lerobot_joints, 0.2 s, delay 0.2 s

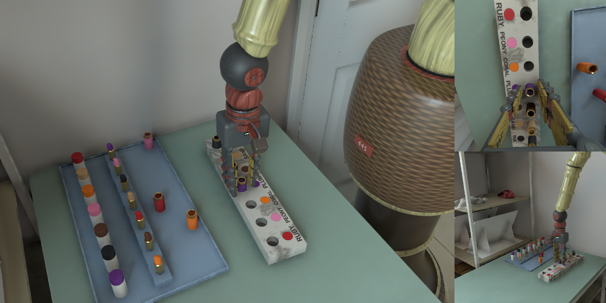R joints 2 26 31 105 -1 18 92, 511 -13 832, 0 0 -100, 100 -5 0, 34. Torso joints 274. Base. Camera 798 549 1480, -31 -68 -67, -91 42 0
{"j1.pos": 1.5, "j2.pos": 26.1, "j3.pos": 31.1, "j4.pos": 104.6, "j5.pos": -0.5, "j6.pos": 18.2, "j7.pos": 91.7, "grip.pos": 26, "t1.pos": 273.6, "forward.pos": 0.0, "left.pos": 0.0, "turn_left.pos": 0.0}

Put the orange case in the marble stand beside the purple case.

{"j1.pos": 1.6, "j2.pos": 22.5, "j3.pos": 29.7, "j4.pos": 106.3, "j5.pos": -0.4, "j6.pos": 21.4, "j7.pos": 91.6, "grip.pos": 26, "t1.pos": 273.6, "forward.pos": 0.1, "left.pos": 0.1, "turn_left.pos": 0.0}
